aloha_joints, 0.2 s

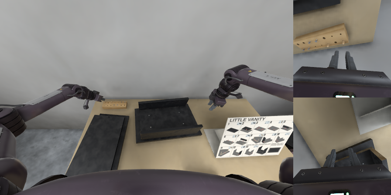R joints 100 56 -124 71 -67 13 29, 528 -453 931, 0 -1 -100, -97 23 0, 36. L joints 68 53 -91 63 -37 2 79, 654 374 859, 47 -17 -86, 35 94 1, 19. Torso joints 795. Base. Head 0 50. Camera 134 0 1502, 64 0 -77, 0 -100 0
[1.183, 0.918, -1.596, 1.097, -0.642, 0.040, 1.373, 0.17, 1.745, 0.972, -2.160, 1.233, -1.178, 0.228, 0.515, 0.33, 0.795, 0.000, 0.000, 0.000, -0.001, 0.871]

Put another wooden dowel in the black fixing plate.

[1.172, 0.911, -1.594, 1.078, -0.630, 0.041, 1.375, 0.17, 1.745, 0.973, -2.160, 1.233, -1.178, 0.228, 0.515, 0.33, 0.795, 0.000, 0.000, 0.000, -0.001, 0.871]
